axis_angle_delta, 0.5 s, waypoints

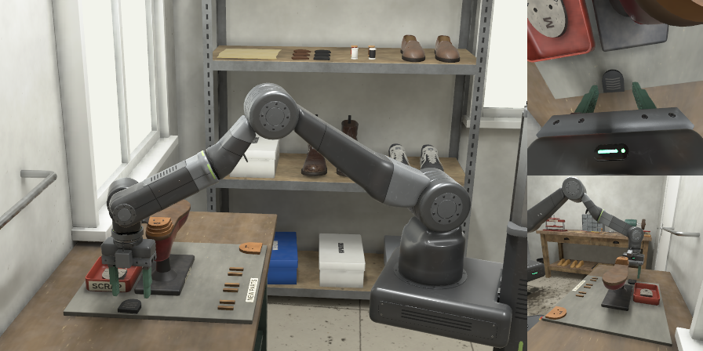R 671 311 57, 0 0 -100, -97 -25 0, 62. Camera -157 1506 817, 37 -87 -32, -92 -39 0

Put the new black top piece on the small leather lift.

position: 0.4 0.3 -2.9; rotation: -0.24 0.23 -0.94 0.5
